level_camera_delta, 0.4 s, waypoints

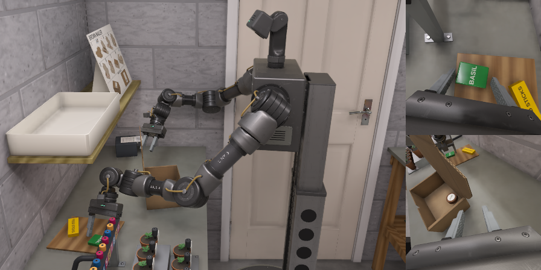R -258 736 1676, -28 65 -70, -92 2 39, 40. L -355 840 1144, -16 87 -48, -95 0 31, 81. Camera 871, 0 37 93, 100 -1 0

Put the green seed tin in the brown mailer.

R500500500 L500505497500500500492
